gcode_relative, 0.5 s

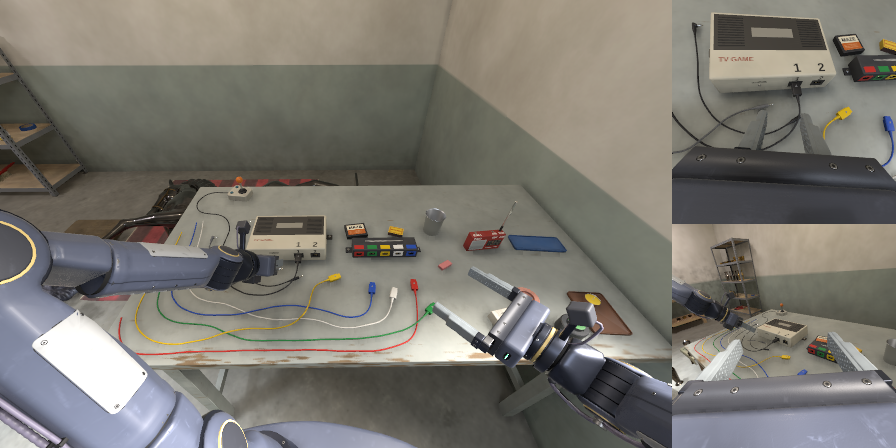R 364 -160 287, 64 77 -7, 77 -64 -1, 110. L 495 272 127, 69 -10 -72, -3 -99 10, 42. Camera 54 14 700, 73 12 -67, 17 -99 0

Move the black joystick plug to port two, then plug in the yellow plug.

T1 G91 G1 X0.4 Y-0.1 Z-0.2
T2 G91 G1 X34.5 Y-41.8 Z-48.4 A4.6 B2.0 C10.0 S42.2
